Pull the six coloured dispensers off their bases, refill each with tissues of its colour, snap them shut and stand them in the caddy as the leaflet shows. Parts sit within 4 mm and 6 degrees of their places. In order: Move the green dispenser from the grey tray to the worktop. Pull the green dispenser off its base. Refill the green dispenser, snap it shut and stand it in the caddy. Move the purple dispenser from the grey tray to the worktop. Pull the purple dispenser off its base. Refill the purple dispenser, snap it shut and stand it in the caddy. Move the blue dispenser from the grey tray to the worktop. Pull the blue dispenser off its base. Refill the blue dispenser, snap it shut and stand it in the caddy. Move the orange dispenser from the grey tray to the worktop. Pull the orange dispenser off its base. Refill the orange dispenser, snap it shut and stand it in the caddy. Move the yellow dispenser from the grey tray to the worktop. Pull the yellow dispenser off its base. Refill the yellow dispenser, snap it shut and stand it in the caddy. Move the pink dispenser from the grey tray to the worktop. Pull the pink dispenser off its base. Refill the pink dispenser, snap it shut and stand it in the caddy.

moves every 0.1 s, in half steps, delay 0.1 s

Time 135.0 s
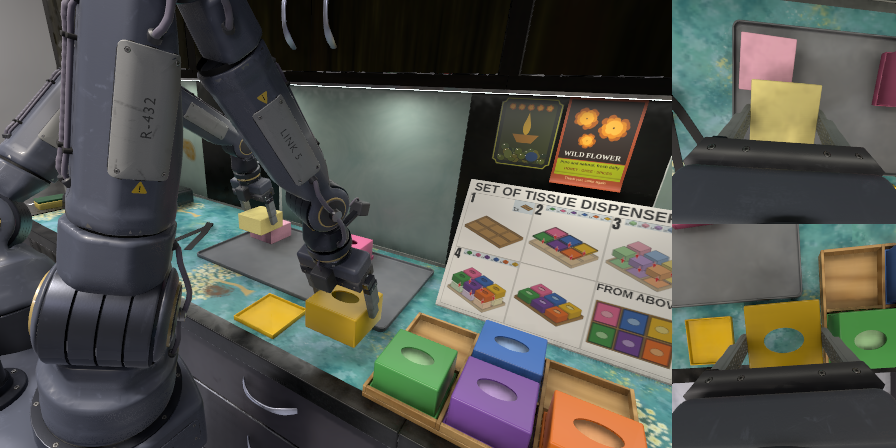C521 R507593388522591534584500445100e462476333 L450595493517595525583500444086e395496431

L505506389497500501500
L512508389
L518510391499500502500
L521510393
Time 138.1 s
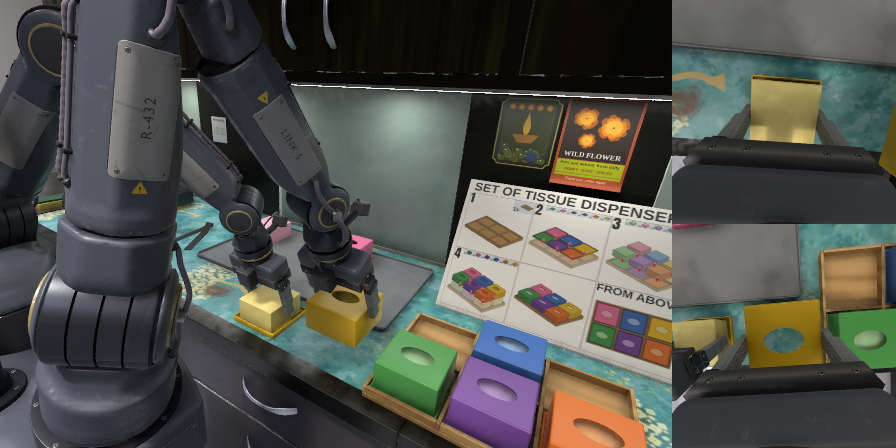C521 R507593388522591534584500445100e462476334 L470610412515596523583500444086e414494382

hold
hold
hold
hold
L497474501
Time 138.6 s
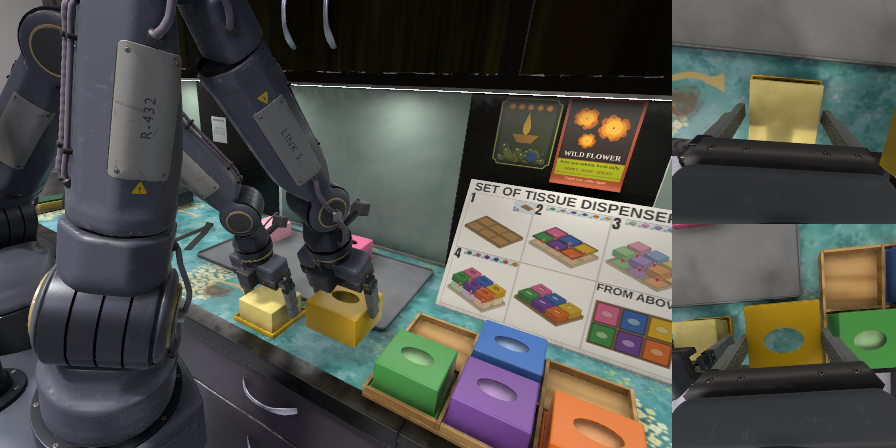C521 R507593388522591534584500445100e462476334 L470611412515596523583500444110e414494382

R495498502 L495448502
R475496514 L478428511
R453496529 L457430525
R428496545e443494547 L433456544
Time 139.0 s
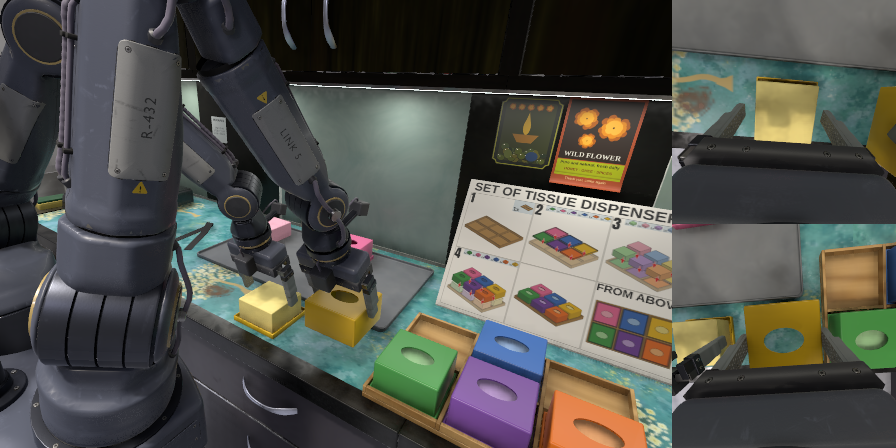C521 R505593389522591534583501445100e461476334 L468602413515596523583500444110e408489382

R413498555500502500500e426496553 L416484555
R403498561 L405500562
R401496562 L403504561
R408496557 L407504559
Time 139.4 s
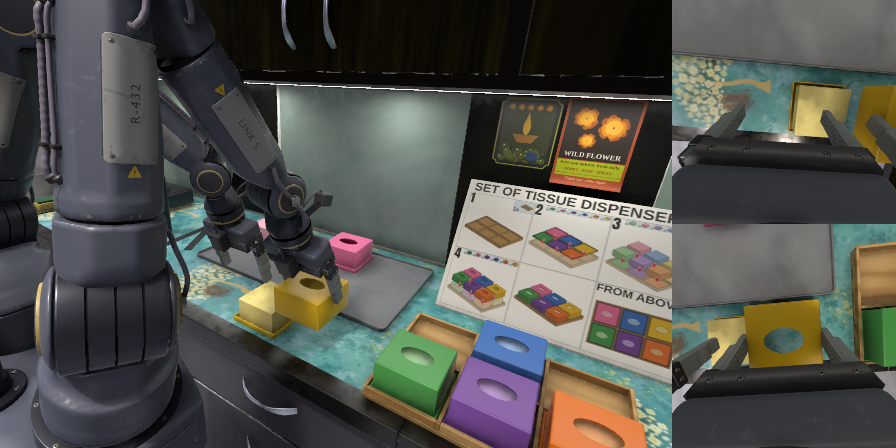C521 R489593400523591534583500444100e447475344 L453597423515596523583500444110e396482389

R416498555 L409504560
R433498544 L418502556
R453498529 L432502543
R475498514 L460502524
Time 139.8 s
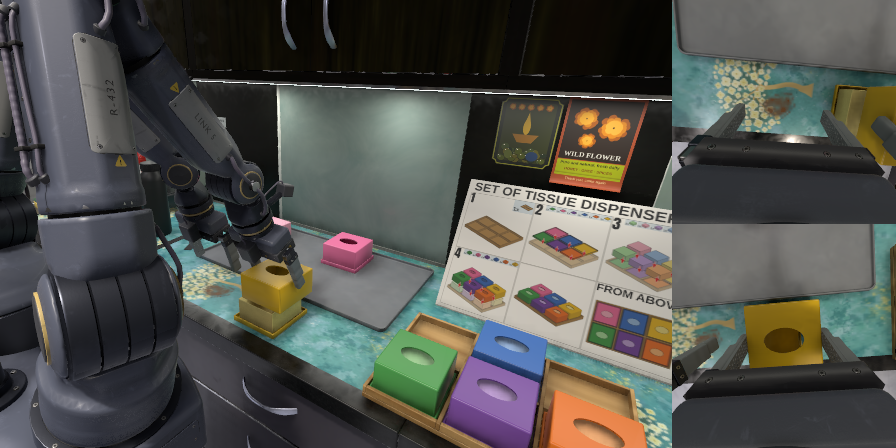C521 R473593411523591534583500444100e431477351 L435598436516596523583500444110e386479398

L485500508
hold
hold
hold
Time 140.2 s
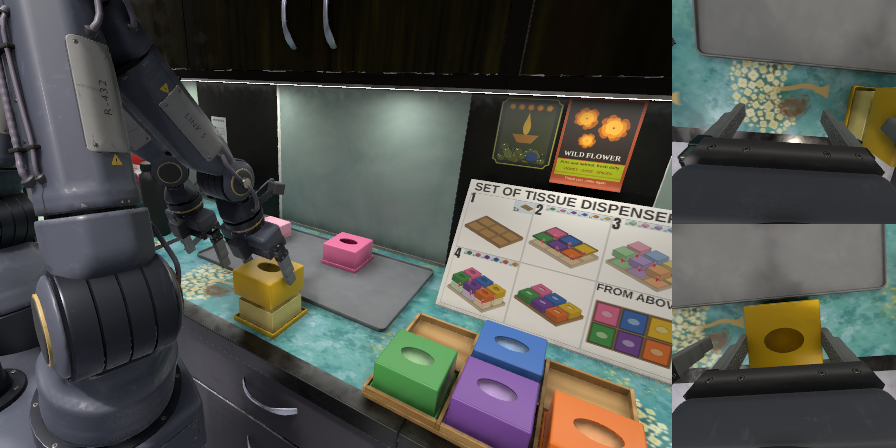C521 R469593413522591534583500444100e429478352 L430598439515596523583500444110e383478400

hold
hold
L501500498
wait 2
L499498497
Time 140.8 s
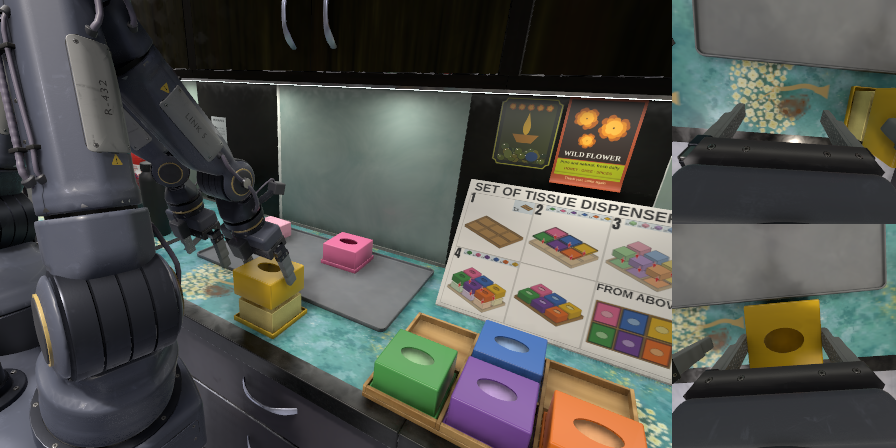C521 R470593413522591534583500444100e429478352 L430598439515596523583500444110e383478400

hold
R498506499 L499500497496496498500
R498518499 L496500498490490497500
R499530497498500499500 L496502498482484495500
R499534497495500497500 L495504497476480494500
R498534499492500498500 L493504496472476494500
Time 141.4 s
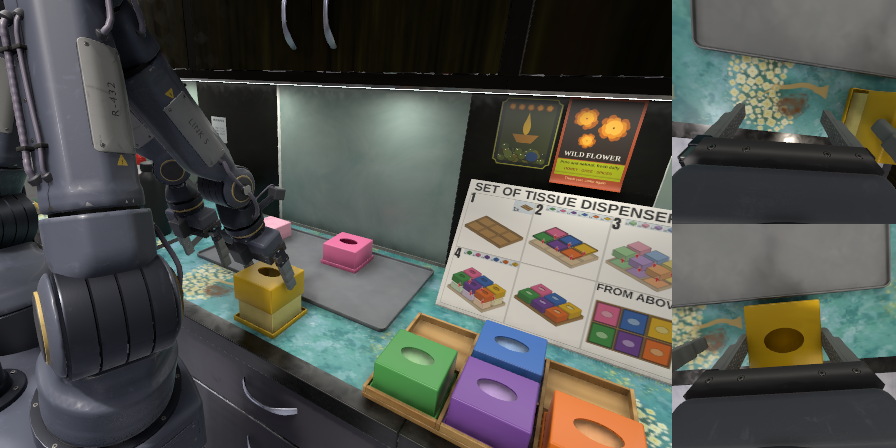C521 R470596413523591533583500444100e431479355 L430598438516597518586495450110e381478403

R498532499492500498500 L496504495469474495500
R499526497494500499500 L497504496471474496500
R499520497496500500500 L496504495471474496500
R500512500 L496502495470474493500
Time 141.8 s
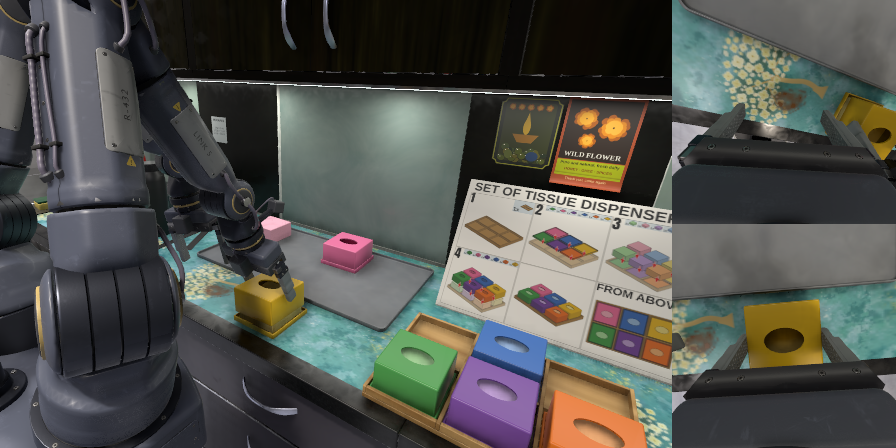C521 R470603413524593528583496444100e430482363 L429600438518598501593483468110e377480413

R498504504502500501500 L496502495470472493500
R498504504504500500500 L497502496470472493500
R498506499509500500500 L497502496472474494500
R500508496511500501500 L497502496470474493500
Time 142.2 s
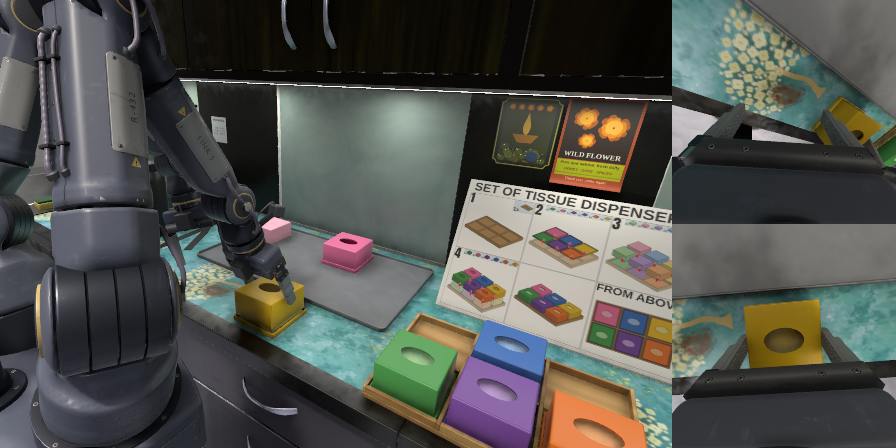C521 R469605413524593529583496444100e431482366 L429600438524596484596475491110e374482421

R500510496510500503500 L497502496469474495500
R499514497 L497502496469474495500
R499516497 L499500497472474494500
R499520497 L498500499478480495500
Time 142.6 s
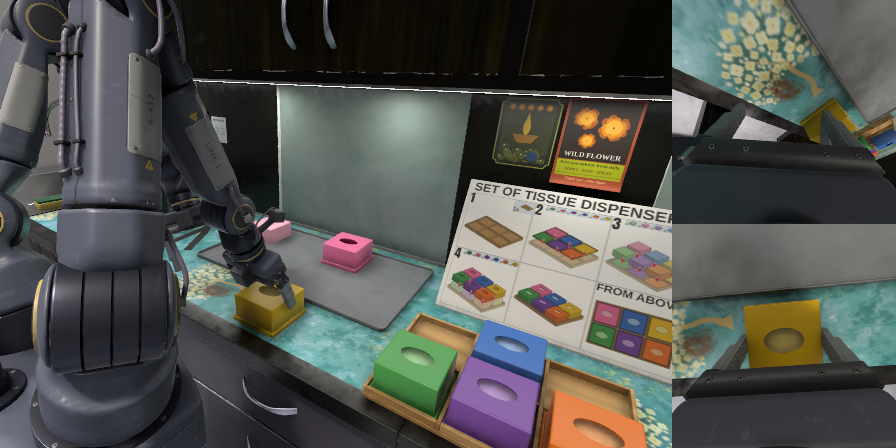C521 R469606413523591535583501444100e439482366 L428601437532590469595471515110e372485428

L500500500488488498500
L501500498
L501498498500500500500
L500498500
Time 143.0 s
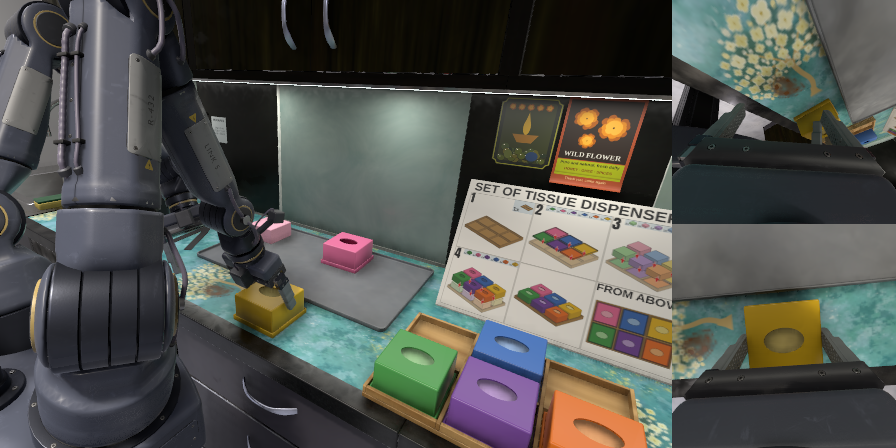C521 R469607413523591535583500444100e439482366 L428601437537585463592471527110e371487431

R499496497 L500498500494496499500
R499456497500500500500 L500500500484486496500
R514420494 L498498499473476495500
R535404482 L496498498472474494500
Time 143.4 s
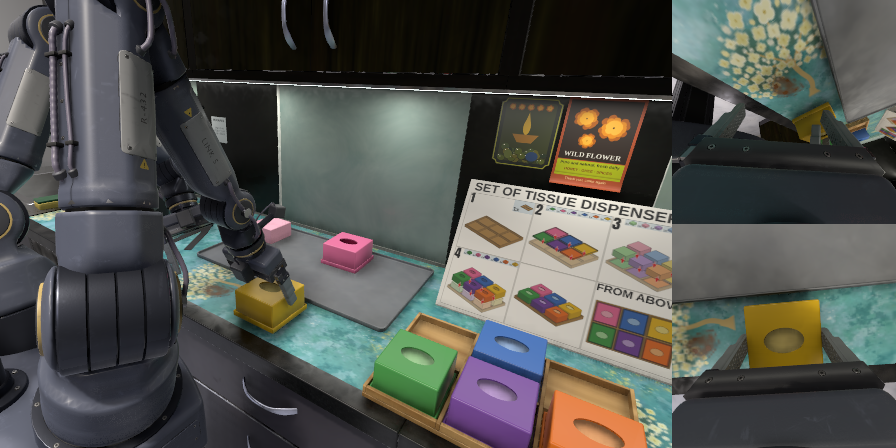C521 R470602413523591535583500444100e436481363 L428601438541582459590472534110e370488433

R565420469 L498498499470472493500
R590448460 L500500500470474493500
R604470454 L500500500469474495500e496520528
R611486451 L500500500471474496500
